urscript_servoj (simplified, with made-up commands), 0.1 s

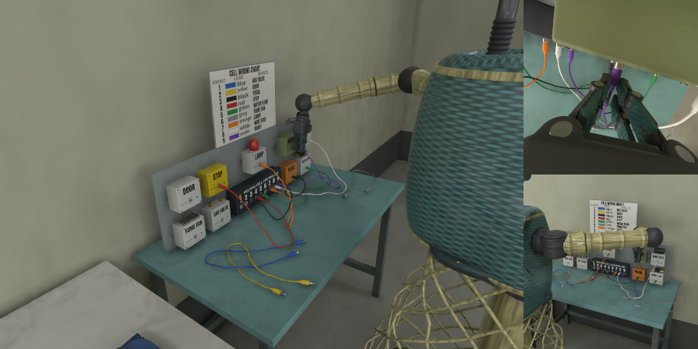R joints 93 56 75 88 -91 -73 32, 834 -412 216, 10 0 -99, 1 -100 0, 14. Torso joints 753. Base. Camera -25 972 775, 57 -72 -40, -79 -61 -3
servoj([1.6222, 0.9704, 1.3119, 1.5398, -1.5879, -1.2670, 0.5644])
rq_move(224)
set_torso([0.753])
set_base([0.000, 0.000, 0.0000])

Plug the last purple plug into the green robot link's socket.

servoj([1.6226, 0.9736, 1.3117, 1.5436, -1.5875, -1.2668, 0.5651])
rq_move(201)
set_base([0.000, 0.000, -0.0006])
